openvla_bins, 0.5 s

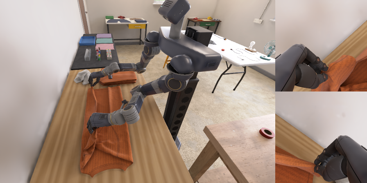R -373 -56 1064, -48 74 47, -85 -26 -45, 0, tips 15 36 125, 22 49 125, 4 48 126, -12 47 122, -28 49 109. L -230 184 686, -49 67 56, 87 42 26, 0, tips 15 -37 125, 25 -50 126, 4 -49 126, -12 -47 121, -28 -49 109. Base. Camera 1507, 4 -78 -62

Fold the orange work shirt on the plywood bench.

144 138 141 125 121 137 0 128 128 128 128 128 128 128 128 128 128 128 128 128 128 128 162 150 156 129 119 129 0 128 128 128 128 128 128 128 128 128 128 128 128 128 128 128 128 128 128
